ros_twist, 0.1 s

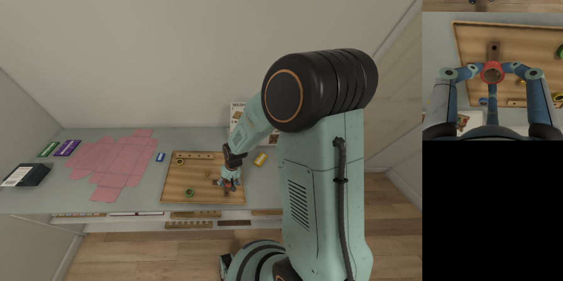R 360 71 100, 0 1 -100, 59 81 1, 39, tips 0 -28 146, 23 14 146, -24 14 146. Base. Head -8 48. Camera 47 199 766, 67 -9 -74, -13 -99 0

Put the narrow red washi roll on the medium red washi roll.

twist: {linear: {x: 0.031, y: -0.228, z: 0.030}, angular: {x: 0.00, y: 0.00, z: 0.12}}
gripper: {position: 0.024}
thumb: {thumb_x: 0.000, thumb_y: 0.000, thumb_z: 0.000}
index: {index_x: 0.000, index_y: 0.000, index_z: 0.000}
middle: {middle_x: 0.000, middle_y: 0.000, middle_z: 0.000}
cmd_vel: {linear: {x: 0.000, y: 0.000}, angular: {z: 0.00}}
head: {pan: 0.00, tilt: 0.00}
